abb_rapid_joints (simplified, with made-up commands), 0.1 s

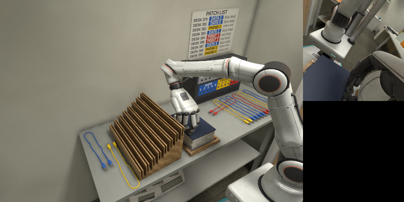R joints -26 23 81 -40 144 150, 446 232 124, -3 -1 -100, -100 1 3, 33, tips 21 39 176, 33 93 178, 9 93 178, -14 59 91, -30 55 83. Torso joints 345. Base. Camera -99 696 705, 76 -37 -53, -45 -89 -1
MoveAbsJ [-25.6,23.3,80.8,-40.0,143.9,150.4], v10, fine, tool0;
g_MoveTo 33.0;
Set_thumb [21.1,38.9,176.4];
Set_index [33.5,93.3,178.3];
Set_middle [8.9,93.1,177.5];
Set_ring [-14.1,58.8,91.3];
Set_little [-30.3,55.0,83.2];
Set_torso [344.5];
Set_base [0.0,0.0,0.0];

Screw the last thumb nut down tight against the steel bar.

MoveAbsJ [-29.1,24.9,78.6,-53.1,151.4,133.2], v600, fine, tool0;
g_MoveTo 32.8;
Set_thumb [21.0,38.5,176.4];
Set_index [33.4,93.2,178.3];
Set_middle [8.9,93.8,177.5];
Set_ring [-14.1,57.8,92.5];
Set_little [-30.2,55.1,84.7];
